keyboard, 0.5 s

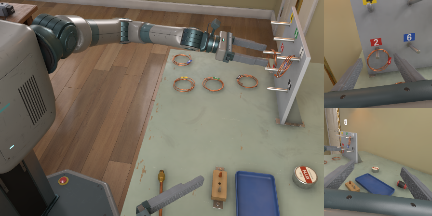R 103 504 257, 84 7 54, 54 6 -84, 128. L 357 596 896, 97 14 -18, -19 0 -98, 87. Camera 685, 0 69 72, 100 0 0

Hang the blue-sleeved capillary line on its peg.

L> a94 f7 w27 i1 q4 j17 z3
